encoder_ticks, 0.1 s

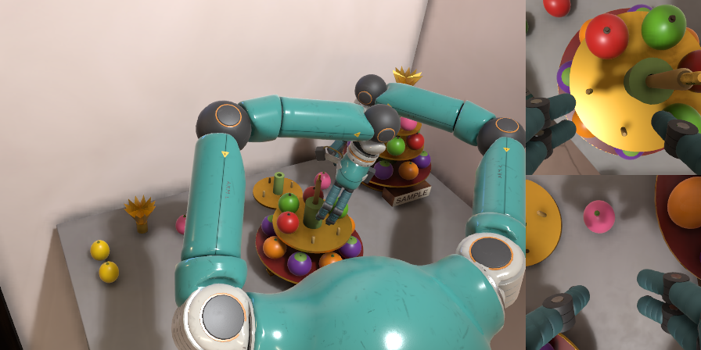R joints 118 67 -82 84 -85 81 -47, 627 -234 152, 20 1 -98, 1 -100 0, 36, tips 0 -27 146, 12 26 147, -12 26 146. L joints 145 23 -84 90 -70 97 63, 398 -85 217, 16 24 -96, 84 -54 1, 58, tips 0 39 146, 12 -37 147, -12 -37 147. Torso joints 386. Base. Camera -392 331 967, 75 -25 -61, -27 -96 6
3390,2811,1113,3009,1077,2970,1514,36,0,-27,146,12,26,147,-12,26,146,3693,2308,1091,3071,1254,3156,2762,58,0,39,146,12,-37,147,-12,-37,147,386,0,0,2048

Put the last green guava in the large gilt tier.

3390,2810,1113,3008,1076,2970,1514,36,0,-27,146,12,26,147,-12,27,147,3708,2352,1074,3199,1282,3145,2868,59,0,39,146,12,-37,147,-12,-37,147,386,0,0,2048
